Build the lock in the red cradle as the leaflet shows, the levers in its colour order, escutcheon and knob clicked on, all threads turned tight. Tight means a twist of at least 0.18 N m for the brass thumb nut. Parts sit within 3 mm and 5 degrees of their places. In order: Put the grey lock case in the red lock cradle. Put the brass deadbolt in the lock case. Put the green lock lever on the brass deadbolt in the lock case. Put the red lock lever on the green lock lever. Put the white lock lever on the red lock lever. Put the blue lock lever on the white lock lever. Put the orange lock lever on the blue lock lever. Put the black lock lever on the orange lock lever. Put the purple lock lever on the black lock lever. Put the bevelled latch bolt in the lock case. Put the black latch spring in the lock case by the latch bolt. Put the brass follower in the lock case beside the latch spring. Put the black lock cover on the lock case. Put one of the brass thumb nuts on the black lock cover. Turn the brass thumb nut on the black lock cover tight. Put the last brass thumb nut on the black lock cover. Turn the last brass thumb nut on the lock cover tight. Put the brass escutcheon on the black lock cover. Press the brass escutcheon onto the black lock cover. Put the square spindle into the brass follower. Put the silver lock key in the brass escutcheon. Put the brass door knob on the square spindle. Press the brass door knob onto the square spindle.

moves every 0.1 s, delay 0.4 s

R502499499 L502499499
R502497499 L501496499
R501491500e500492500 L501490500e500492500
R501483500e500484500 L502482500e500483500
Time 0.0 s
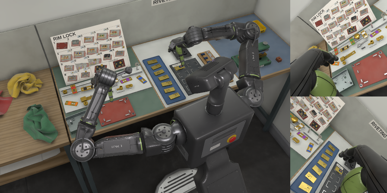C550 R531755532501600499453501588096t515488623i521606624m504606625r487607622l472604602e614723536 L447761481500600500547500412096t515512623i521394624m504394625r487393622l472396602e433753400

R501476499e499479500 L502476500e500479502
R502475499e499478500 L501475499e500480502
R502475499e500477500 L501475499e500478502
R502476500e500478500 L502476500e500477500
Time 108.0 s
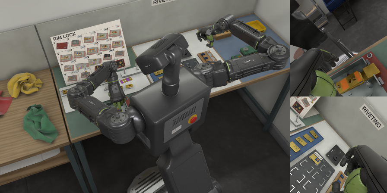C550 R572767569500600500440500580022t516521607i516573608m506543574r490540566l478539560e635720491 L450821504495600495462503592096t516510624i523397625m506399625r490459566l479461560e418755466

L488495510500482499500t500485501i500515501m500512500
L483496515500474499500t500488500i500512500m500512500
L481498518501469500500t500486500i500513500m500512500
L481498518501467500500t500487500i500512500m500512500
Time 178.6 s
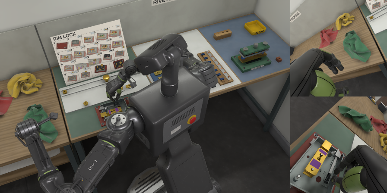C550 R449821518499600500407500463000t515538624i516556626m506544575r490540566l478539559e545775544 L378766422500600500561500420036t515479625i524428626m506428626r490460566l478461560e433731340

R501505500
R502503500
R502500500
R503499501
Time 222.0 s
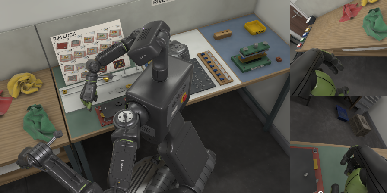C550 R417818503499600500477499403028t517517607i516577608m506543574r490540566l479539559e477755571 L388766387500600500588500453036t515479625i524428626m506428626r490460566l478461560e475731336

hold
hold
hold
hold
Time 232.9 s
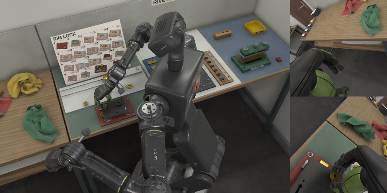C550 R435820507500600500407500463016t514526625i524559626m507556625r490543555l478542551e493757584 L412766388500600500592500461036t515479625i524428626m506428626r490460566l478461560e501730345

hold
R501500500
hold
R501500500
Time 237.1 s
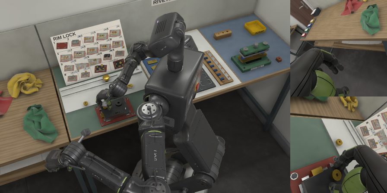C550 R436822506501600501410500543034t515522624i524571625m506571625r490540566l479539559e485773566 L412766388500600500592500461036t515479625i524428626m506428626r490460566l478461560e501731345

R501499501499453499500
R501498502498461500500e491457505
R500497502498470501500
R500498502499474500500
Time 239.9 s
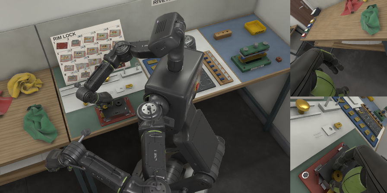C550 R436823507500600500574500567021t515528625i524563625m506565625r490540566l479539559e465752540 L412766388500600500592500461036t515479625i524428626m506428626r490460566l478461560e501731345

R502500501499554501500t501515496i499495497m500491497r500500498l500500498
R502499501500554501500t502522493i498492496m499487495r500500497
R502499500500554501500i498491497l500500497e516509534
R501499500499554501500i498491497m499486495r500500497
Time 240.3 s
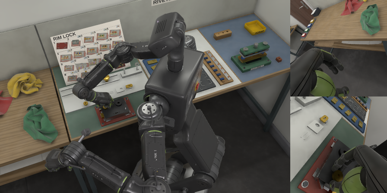C550 R436823507501600500595499532021t515527625i524559626m506566626r490540566l479539559e466754541 L412766388500600500592500461036t515479625i524428626m506428626r490460566l478461560e501731345

R501499500499554501500r500500497l501500498
R501499500500555501500l501501498e530508543
R500499500500555501500t500517494r500500497l501501498
R500499501499553501500
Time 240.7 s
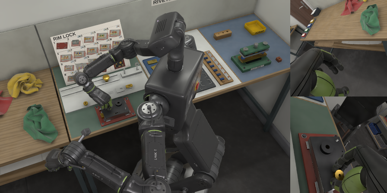C550 R437823507501600500583500444015t516532624i523558625m506566626r490540562l479540556e474760558 L413766388500600500592500461036t515479625i524428626m506428626r490460566l478461560e502730345

R500499502500551502500r499501497l500500498e531498532
R499499502501547501500
R499499502500541501500t499517494m499486494l499500498
R500499503500539502500
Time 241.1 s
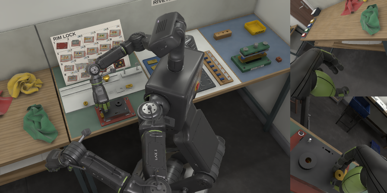C550 R437823507501600500525500403015t516532624i523558625m506566626r491540560l479540554e484763572 L413766387500600500592500461036t515479625i524428626m506428626r490460566l478461560e501731345

R500499503501538501500r500501499l500501499
R500499503501537501500
R500499503501538501500
R500500503501542501500m500485494r500501499l500501499
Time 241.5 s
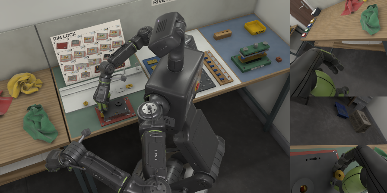C550 R437823506501600500453500412015t516532624i523558625m506566626r490541557l478540552e496762584 L413766387500600500592500461036t515479625i524428626m506428626r490460566l478461560e501731345

R500499504501549501500
R500499504502553501500
R500499504502554501500e485531462
R500499505502555500500e480527456
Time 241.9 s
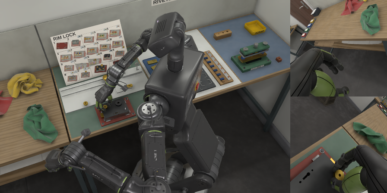C550 R437823505501600499412501453015t516533623i523558625m506566626r490542556l478542551e500770583 L412766387500600500592500461036t515479625i524428626m506428626r490460566l478461560e501731345

R500499505502555500500e480524450
R502499504502547500500e484518455
R503499503501534500500e482502472
R503499503501526499500t497517494i499492497e467472492
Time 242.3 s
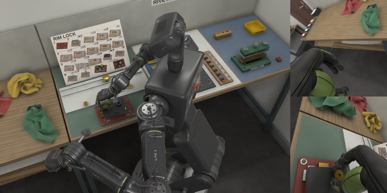C550 R436823505500600498405501531015t516532624i524558625m507566626r490543556l478542551e496784568 L412766387500600500592500461036t515479625i524428626m506428626r490460566l478461560e501731345

R504499503502523499500e459452499
R504499504502521499500e465456495
R504498504501513499500e481475495
R504498503501505499500
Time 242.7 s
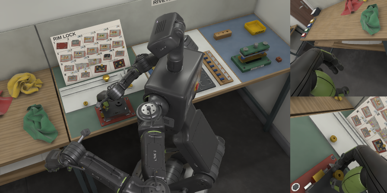C550 R436823505500600498433501574015t517532624i523558625m507565626r490543556l478542551e491787556 L412766388500600500592500461036t515479625i524428626m506428626r490460566l478461560e501731345

hold
hold
Rt498513496i499496498m499491496e497496499
Rt499504499i500499500m500497499
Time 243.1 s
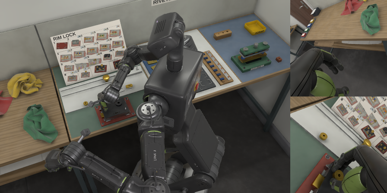C550 R435823506500600499453501588015t516531624i524557624m507565626r490543556l478542551e477771555 L412766387500600500592500461036t515479625i524428626m506428626r490460566l478461560e502731345

R505498502t500499500i500501500m500501500
R505497502501496500500t500497500i500503500m500503500
R504497502501477500500t499495500i500506500m500505500e501485516
R503498502501456499500t498492500i500511500m500506500r500497503l500499501e505475532
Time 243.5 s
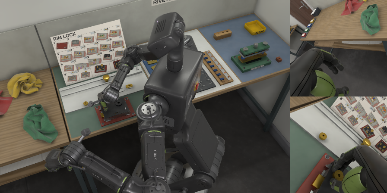C550 R436823506500600499454501589016t517531624i524558625m507565626r490543556l478542551e477770555 L412766388500600500592500461036t515479625i524428626m506428626r490460566l478461560e502731345

R503498502501447499500t499495500i499511500m500503500r500498506l501498505
R503499501500446500500t499497500i499507500r500499505l500498504e516472539
R502498500500446500500i499501500r500500503l501498506
R502498501500446500500r500500502e520470534
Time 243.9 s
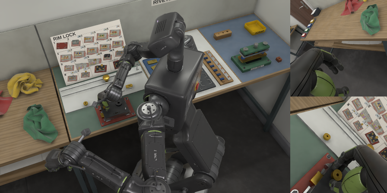C550 R436823506500600499435501576025t517527624i525563625m507569626r490543556l478542551e477768558 L413766388500600500592500461036t515479625i524428626m506428626r490460566l478461560e502731345

R503499501500446500500r500500502l501499504
R503499501500447500500t500504500i500496500m499494499r500500504e509464517
R501498501499455501500
R501498501499463501500i500496500m500499499e489457495
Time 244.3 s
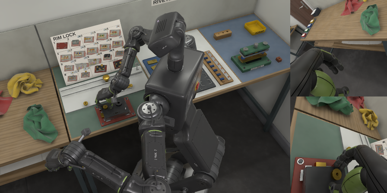C550 R437823506501600500400501505034t516523624i524572625m507571626r490541561l478539556e483756575 L412766388500600500592500461036t515479625i524428626m506428626r490460566l478461560e501731345

R502499500499467500500t499503500i500496500m500501500r500500501
R500498502500477500500t499503500i500496500
R499498503500491501500t500503500i500496500
Rt500503500i500501500
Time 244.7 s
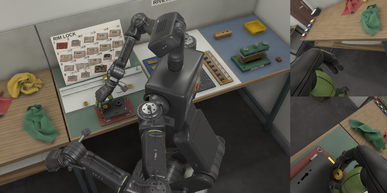C550 R437823507501600500422501438027t516526624i524568625m506568625r490540565l479539559e487741583 L412766388500600500592500461036t515479625i524428626m506428626r490460566l478461560e501731345

Rt500503500i500501500e501504502
R503500500500507500500t500503500
R502500499500518500500t500503500
R501499500500526500500t500499500m500499500
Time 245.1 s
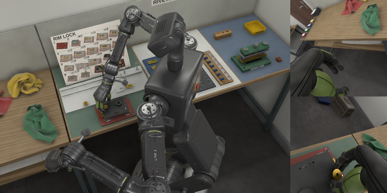C550 R437823507500600500441500419023t515529624i524565625m506569625r490540566l479539559e481724576 L412766387500600500592500461036t515479625i524428626m506428626r490460566l478461560e501731345

R500498501500530501500t501507498i499495499m500495499r500500499l500501499
R500499500500539501500t501514495i498491498m500491497r500500497l501500497e506539499
R500499500500548500500t502518494i498489497m500489496
R499499500501552500500t502517494r500500497l501500497e486535476
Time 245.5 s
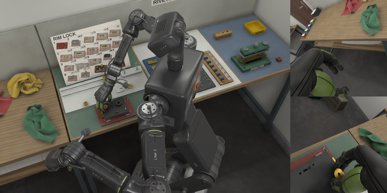C550 R437823507501600500424501435021t515532624i524566625m506570626r490540566l479539559e487739583 L412766388500600500592500461036t515479625i524428626m506428626r490460566l478461560e501731345

R499499501501554501500t502518494r500500497l501500497
R499499502501554501500m499491497e478527462
R499499502501554500500r500500497l500500498
R499499502501554500500t501519493r500500497l500500498
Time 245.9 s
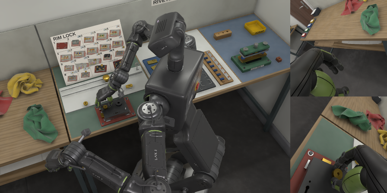C550 R437823506501600499400501497017t515534623i524564625m507567625r490540563l479539556e487755579 L413766387500600500592500461036t515479625i524428626m506428626r490460566l478461560e501731345

R500499503501551500500e483514460
R501499503501533500500
R501499503501512500500r499501498l500501499e494497490
hold
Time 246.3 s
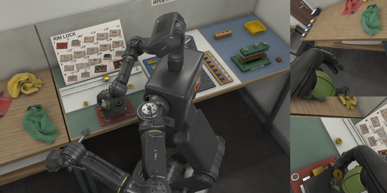C550 R437823506500600499422501563017t516533624i524563625m506566625r490540560l479539554e480765566 L413766387500600500592500461036t515479625i524428626m506428626r490460566l478461560e501731345

hold
R501499503501500500500t501516495i499493498m500494498r500501499
Rt500506498i500497499m500498499r501500500e496494499
R501498503t500499500i500501500m500501500e495490501
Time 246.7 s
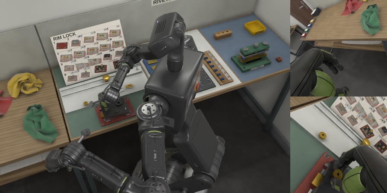C550 R436823506500600499453501588017t516533624i524563625m506566625r490541557l479540552e476768555 L412766388500600500592500461036t515479625i524428626m506428626r490460566l478461560e501730345

R502497503500495500500t500497500i500503500m500503500r500499501e496488504
R502497502500476499500t500496500i500505500m500505500e500482517
R502498502500457499500t499493500i500507500m500505500r499499502l500499502
R503499502500449500500t499492500i500505500m500502500r500501504l500499505
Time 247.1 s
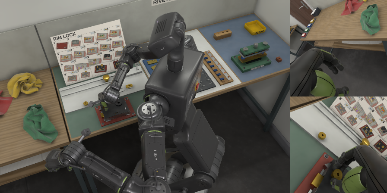C550 R436823506500600500454500589018t516532624i524563625m506566625r490541557l479540552e476768555 L413766387500600500592500461036t515479625i524428626m506428626r490460566l478461560e501731345

R503499501500446500500t499493500r500500505
R503499500500445500500t500498500
R503499500500446500500r500499503l500500502e521471534
R503499500499445499500t500502500r500500502
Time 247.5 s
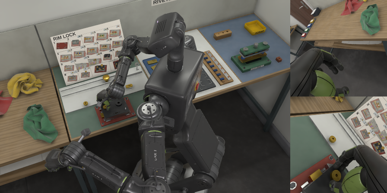C550 R436822507500600500415500553032t515524624i524570625m506572625r490540559l478539554e478758567 L412766388500600500592500461036t515479625i524428626m506428626r490460566l478461560e501731345

R503499501499446499500t500505500i500496500m500496500r500500503l501500503e510462517
R502499501499455500500
R501498501499463500500t500504500m500496500
R502499500499467500500t500504500i500496500m500501500e477444473
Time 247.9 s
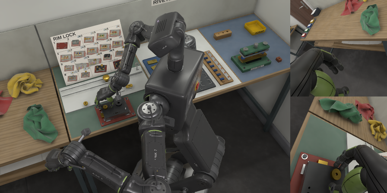C550 R437822507501600501401501485034t515522624i524571625m506571625r490540563l478539557e484750578 L413766388500600500592500461036t515479625i524428626m506428626r490460566l478461560e501731345

R500499501499478501500t500504500i500496500
R499499503i500496500e491481486
R501500502t500504500i500501500e498498497
Rt500503499i499499499m500498499e500501500
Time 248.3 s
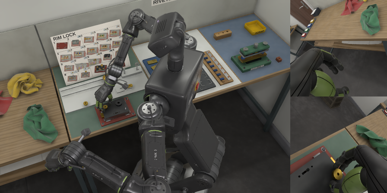C550 R438823507501600500435501424025t515527624i524566625m506568625r490540566l479539560e482726577 L412766388500600500592500461036t515479625i524428626m506428626r490460566l478461560e501731345

R503500500500508499500t500507498i499495499m500496499r500501498l500500498
R502500499500521499500t500509497i499492498m500494498r500500497l500500497
R501500500500530500500t501506498i499494499m500496499l501500497
R500500502500535501500t501508498i499495499m500495499r500500497l501500497e514548510
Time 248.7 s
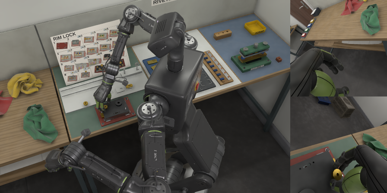C550 R437823507500600500441500419022t515531624i524566625m506569625r490540566l479539560e480722574 L413766388500600500592500461036t515479625i524428626m506428626r490460566l478461560e501731345

R500499502501544501500t502510497i499494498m500494498r500500497
R499499501501551501500t502512497i499492498m500493498l500500498e493538485
R499500501501553501500t501513496i498491497m500492497r500500497l500500498
R499499502501554501500l500500498e478527466
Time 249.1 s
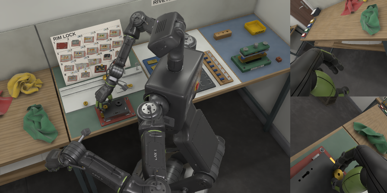C550 R437823506501600500418501443018t515533623i524563625m506567624r490540563l479539557e486738582 L413766388500600500592500461036t515479625i524428626m506428626r490460566l478461560e501731345

R500499503501554500500t501510497i498494498m500496498r500500497l500501498e475520461
R500499503501554500500t501511496i499494498m500495498r499501498l500501498
R500499503501554500500t501513496i499493498e483521458
R501499503501545500500t501516495i499492498m499494498r499501499l500501499e484507465
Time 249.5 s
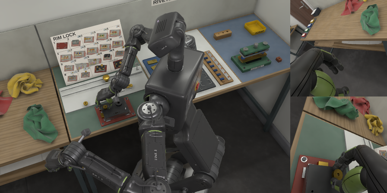C550 R437823506500600499403501525017t516533624i524563625m506566624r491540559l479539554e482757573 L413766387500600500592500461036t515479625i524428626m506428626r490460566l478461560e501731345

R502499503501524500500t501517494r500501499l500501499
Rt501518494i498490497m499492497
Rr500501499l500501499
hold
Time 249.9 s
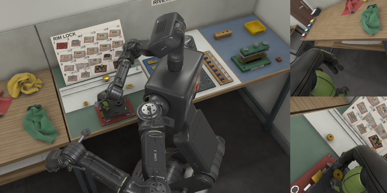C550 R436823506500600499442501582017t516532623i524562625m506566624r490541558l479540552e476764560 L412766387500600500592500461036t515479625i524428626m506428626r490460566l478461560e501731345

Rt500511497i499494499m500495499
R502499503501500500500t500502500i500499500m500499500e497494499
Rt500498500i500502500m500502500r500500501l500499501e495490499
R502498502t500497500i500504500m500504500
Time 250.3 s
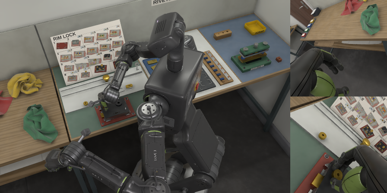C550 R436823506500600499453501588016t516532624i524562625m505565624r490542556l478542551e474765555 L412766388500600500592500461036t515479625i524428626m506428626r490460566l478461560e501731345

R502497502500491499500t499495500i500508500m500507500r500499502e497488504
R502498501500470499500t498494500m500504501r500499504l501499504
R503499501500453500500t498494500l501499503
R503499501500447500500m501500501
